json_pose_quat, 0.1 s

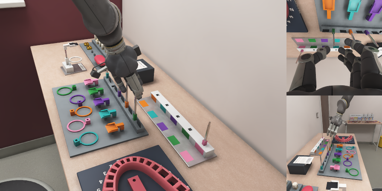R 628 169 1022, 29 25 -93, -54 84 5, 25, tips 0 -25 176, 30 39 179, 0 23 178, -30 25 178. Base. Camera 722 -515 1463, -8 83 -56, 99 12 4
{"arm": {"position": [0.628, 0.169, 1.022], "rotation": [0.176, -0.271, 0.943, 0.080], "gripper": 0.025, "thumb": [0.000, -0.025, 0.176], "index": [0.030, 0.039, 0.179], "middle": [0.000, 0.023, 0.178], "ring": [-0.030, 0.025, 0.178]}, "base": [0.000, 0.000, 0.000]}

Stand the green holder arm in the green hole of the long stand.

{"arm": {"position": [0.628, 0.169, 1.016], "rotation": [0.176, -0.273, 0.942, 0.080], "gripper": 0.024, "index": [0.030, 0.039, 0.178]}}
